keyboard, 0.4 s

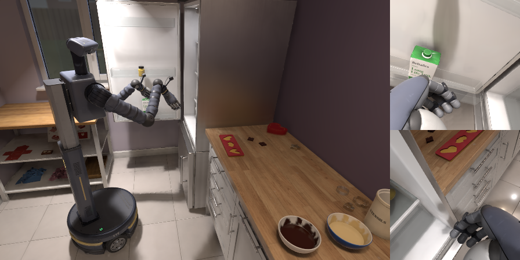R -119 608 1638, 38 70 60, 53 37 -77, 43, tips 15 18 124, 21 76 125, 4 76 125, -13 77 122, -28 78 109. L -345 617 1876, 79 58 20, 43 -27 -86, 44, tips 15 -18 124, 21 -76 125, 4 -77 125, -13 -77 122, -27 -78 109. Base. Camera 764, 1 45 89, 100 -2 0

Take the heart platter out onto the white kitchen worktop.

R> a5 r2 w21 i1 q1 j1 L> d85 r8 s15 k8 e8 j6
